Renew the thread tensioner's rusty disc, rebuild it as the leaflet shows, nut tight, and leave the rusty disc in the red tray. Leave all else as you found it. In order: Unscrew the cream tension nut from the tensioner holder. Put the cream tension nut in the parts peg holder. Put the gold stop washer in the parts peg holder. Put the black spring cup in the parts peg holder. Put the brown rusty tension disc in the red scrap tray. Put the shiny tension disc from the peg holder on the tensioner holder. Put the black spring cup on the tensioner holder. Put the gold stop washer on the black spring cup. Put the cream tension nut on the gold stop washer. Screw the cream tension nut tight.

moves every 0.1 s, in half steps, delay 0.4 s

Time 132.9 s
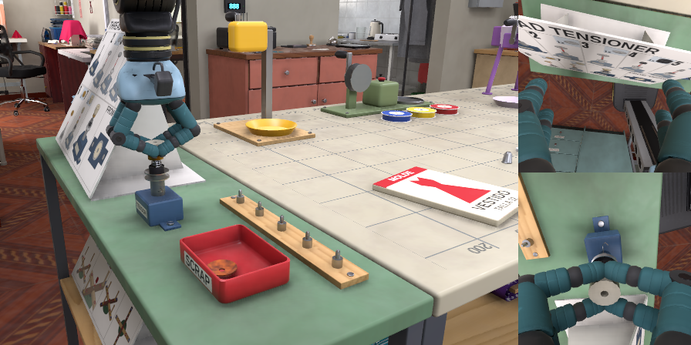C519 R466548406500600500405500468000t519494609i519506609m481506609r481494609e493477335 L431487474500600500563500423112t519566631i519434631m481434631r481566631e362450446

R501498496500648500500
R499498498500648500500e490480503
R499498498500646500500
R499498498502646499500e489478504
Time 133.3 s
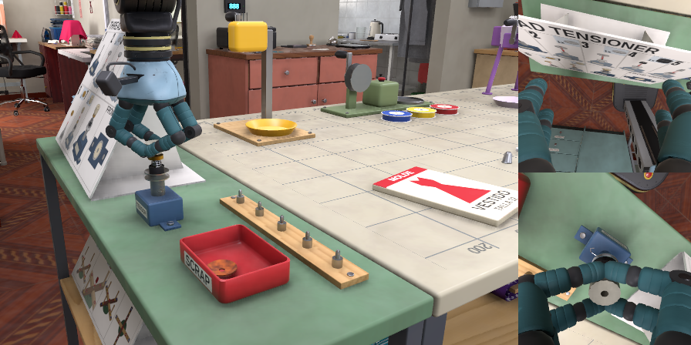C519 R466548406500600500413500549000t519494608i519506609m481506609r481494609e492474336 L431487474500600500563500423112t519566631i519434631m481434631r481566631e362450446

R501498497502646499500
R501498496502648499500e487476504
R499498498500648500500
R499498496500648500500e485474505
